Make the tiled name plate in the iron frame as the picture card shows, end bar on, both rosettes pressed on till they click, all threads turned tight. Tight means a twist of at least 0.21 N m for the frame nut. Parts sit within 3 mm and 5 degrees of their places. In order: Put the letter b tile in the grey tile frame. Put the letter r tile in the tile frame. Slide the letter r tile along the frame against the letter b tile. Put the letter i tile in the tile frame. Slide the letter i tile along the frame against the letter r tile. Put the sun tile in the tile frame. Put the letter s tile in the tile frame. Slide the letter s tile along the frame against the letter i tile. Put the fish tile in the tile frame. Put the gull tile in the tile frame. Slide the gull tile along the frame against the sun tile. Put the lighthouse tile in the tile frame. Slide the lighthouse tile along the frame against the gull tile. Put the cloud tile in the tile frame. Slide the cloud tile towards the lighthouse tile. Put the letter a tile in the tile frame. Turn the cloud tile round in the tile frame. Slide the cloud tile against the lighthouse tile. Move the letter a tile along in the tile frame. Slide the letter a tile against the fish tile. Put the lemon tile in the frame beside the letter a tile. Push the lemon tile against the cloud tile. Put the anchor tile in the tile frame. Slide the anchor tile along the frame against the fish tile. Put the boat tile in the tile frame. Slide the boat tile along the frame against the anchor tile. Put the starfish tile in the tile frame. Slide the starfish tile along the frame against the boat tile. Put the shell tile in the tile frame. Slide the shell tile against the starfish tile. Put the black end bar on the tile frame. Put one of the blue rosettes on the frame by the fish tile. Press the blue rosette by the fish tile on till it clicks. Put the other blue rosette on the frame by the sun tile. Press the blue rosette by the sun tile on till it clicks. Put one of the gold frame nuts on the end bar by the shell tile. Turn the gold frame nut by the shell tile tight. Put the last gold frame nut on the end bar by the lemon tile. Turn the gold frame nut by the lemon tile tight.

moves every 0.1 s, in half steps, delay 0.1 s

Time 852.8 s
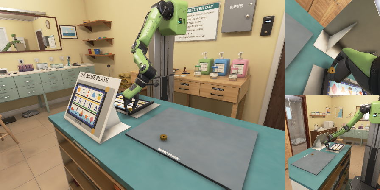C519 R482583432487597519417499445011t515528624i516565625m507545563r490543556e496510505

hold
Rt502510497
hold
hold
R504508496498500500500
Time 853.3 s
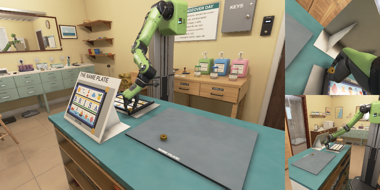C519 R482583432487597519417499445011t516528624i516565625m507545563r490543556e496510505

R504510496
R504512498498500498500
R504512498
hold
hold
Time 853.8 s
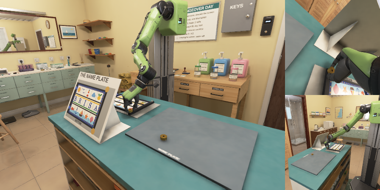C519 R482584432488598518417500445011t516528624i516564625m507545563r490543556e496510505

R502504498500514500500
R500504498500530500500t500511497i501488496
R500504498498544498500i501488497
R500504498496550498500t500512497
R500502500496554498500
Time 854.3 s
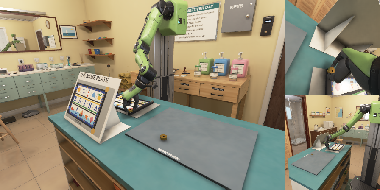C519 R482584432493598519406500465011t516528624i515564625m507545562r490543556e500510501

R500502500496556500500
R500504500494558500500
R500504500492556500500
R502504500490556502500
R502504502488554502500
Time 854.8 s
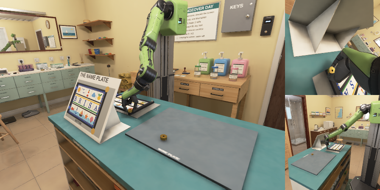C519 R481584432502599514401500514011t516529624i515565625m507545562r490543556e510505489

R502504502484552506500
R504504502480552510500
R506504504478550513500
R506504504478546515500
R506504502480536514500
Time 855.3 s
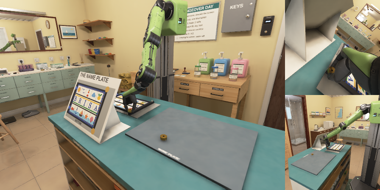C519 R481584432499600499416500554011t516529624i515565626m507545562r490543556e516498481

R506504500484528512500t499511497i502487496
R504504500490516508500
R504504498
hold
hold
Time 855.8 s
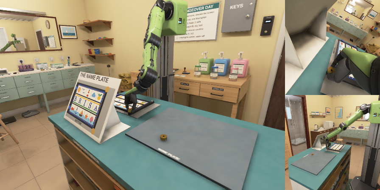C519 R482584433489599489429500571011t516528624i516564625m507545562r490543556e517500482

Rt499506499i501494499
Rt500499500i500499500
Rt500499500i500501500
Rt500497500i500502500
Rt500496500i500503500
Rt500495500i500505500m500499503r500499502
Rt499496500i499505499m500499506r500498506
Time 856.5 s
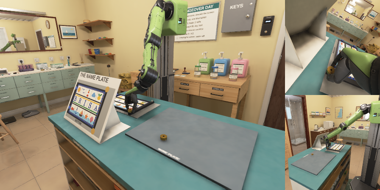C519 R482584433489599489429500570017t516525624i516568626m507545562r490543556e517500482

Rm500500507r500497507
Rm500500506r500498506
Rm499500506r500499504
R498506494506490496500r500500503
R496504494518472488500
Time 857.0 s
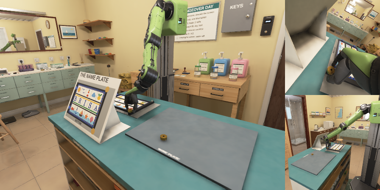C519 R482584433489599489428500570022t516522624i515573625m506543572r490540564e517500482

R494504490528448481500m500500501
R496504488536424479500
R496506488534410485500
R500506490526408493500
R502506494516410498500
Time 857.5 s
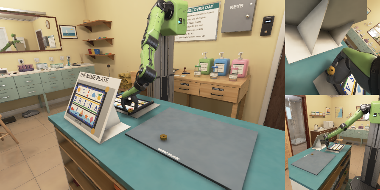C519 R481584432502599513402500518022t516521624i515573625m506543574r490540566e512502486

R506506496512404500500
R508506496510396504500
R510506496510392506500
R510508496510398508500
R510510496510414510500
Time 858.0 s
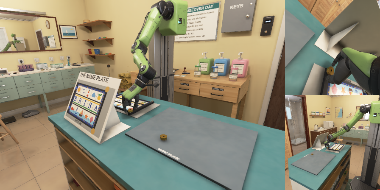C519 R481584432483597519424500435022t516521624i515573625m506543574r490540566e495510506

R512510498506434510500
R510508498502464506500
R506508498500488502500
hold
R506508500500500500500
